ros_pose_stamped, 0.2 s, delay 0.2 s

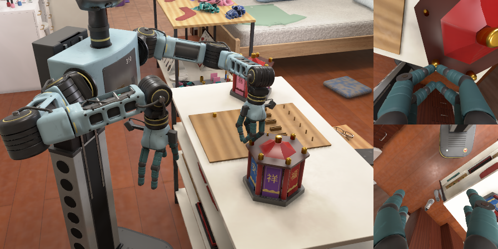R 384 -277 314, 0 0 -100, 0 100 0, 112, tips 19 -66 131, 19 66 131, -19 66 131, -19 -66 131. L 515 119 203, -9 -13 -99, 83 -56 0, 0, tips 19 8 131, 19 -8 131, -19 -6 130, -19 6 130. Base. Camera 814 -1062 979, -35 78 -51, 92 40 -1
right_pose: {position: {x: 0.3835, y: -0.2774, z: 0.3137}, orientation: {x: 0.000, y: 1.000, z: 0.001, w: 0.000}}
right_gripper: {position: 0.1117}
right_thumb: {thumb_x: 0.0186, thumb_y: -0.0658, thumb_z: 0.1312}
right_index: {index_x: 0.0186, index_y: 0.0657, index_z: 0.1312}
right_middle: {middle_x: -0.0186, middle_y: 0.0657, middle_z: 0.1312}
right_ring: {ring_x: -0.0186, ring_y: -0.0657, ring_z: 0.1312}
left_pose: {position: {x: 0.5149, y: 0.1192, z: 0.2026}, orientation: {x: 0.882, y: 0.465, z: -0.070, w: 0.039}}
left_gripper: {position: 0.0001}
left_thumb: {thumb_x: 0.0187, thumb_y: 0.0080, thumb_z: 0.1306}
left_index: {index_x: 0.0186, index_y: -0.0083, index_z: 0.1306}
left_middle: {middle_x: -0.0186, middle_y: -0.0059, middle_z: 0.1305}
left_ring: {ring_x: -0.0186, ring_y: 0.0064, ring_z: 0.1303}
base: {forward: 0.0000, left: 0.0000, turn_left: 0.000}

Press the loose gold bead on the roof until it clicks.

right_pose: {position: {x: 0.3864, y: -0.2768, z: 0.3135}, orientation: {x: 0.000, y: 1.000, z: 0.000, w: -0.001}}
left_pose: {position: {x: 0.4848, y: 0.1633, z: 0.2299}, orientation: {x: 0.907, y: 0.413, z: -0.079, w: 0.035}}
left_gripper: {position: 0.0269}
left_thumb: {thumb_x: 0.0187, thumb_y: 0.0224, thumb_z: 0.1310}
left_index: {index_x: 0.0186, index_y: -0.0222, index_z: 0.1309}
left_middle: {middle_x: -0.0186, middle_y: -0.0214, middle_z: 0.1312}
left_ring: {ring_x: -0.0186, ring_y: 0.0214, ring_z: 0.1311}
base: {forward: -0.0001, left: 0.0000, turn_left: 0.000}
